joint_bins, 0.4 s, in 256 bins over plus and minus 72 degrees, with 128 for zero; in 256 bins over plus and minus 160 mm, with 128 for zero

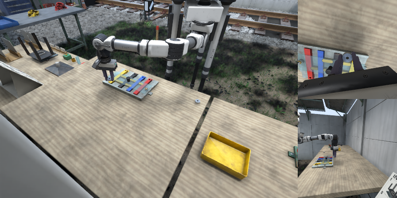R joints 26 99 91 73 80 91 -95, 524 -545 94, 0 0 -100, -7 -100 0, 27. Torso joints 625. Base. Camera 1218 -251 615, -72 -6 -70, -8 100 0

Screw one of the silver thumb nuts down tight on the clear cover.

137 130 129 138 126 124 83 0 128 128 128 128
